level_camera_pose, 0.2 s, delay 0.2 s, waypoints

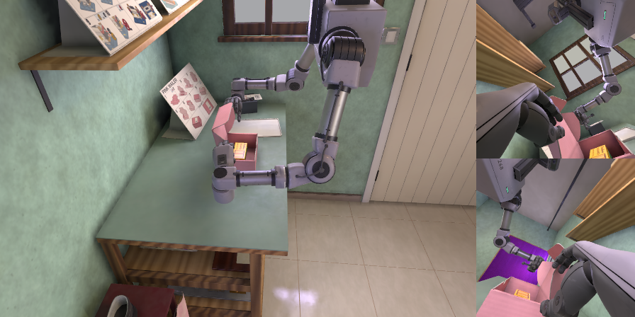R -32 715 1367, 3 48 -87, -24 -85 -48, 59, tips 15 10 124, 24 85 125, 5 84 125, -14 84 122, -36 84 109. L -51 686 1017, 11 42 90, 12 89 -43, 8, tips 15 -34 125, 21 -58 126, 5 -58 126, -12 -59 123, -31 -60 111. Base. Camera 1653, -2 58 81, 100 4 0
R492679592503548413476415452059t500500500i500500500m500500500r500500500l500500500 L487672504511542590512589457008t500500500i500500500m500500500r500500500l500500500 B500500500

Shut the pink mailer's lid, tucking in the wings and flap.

R483658593509531405455416468060 L479663498519536591530587460059t500525500i502473499m500474500r497476499l495477498
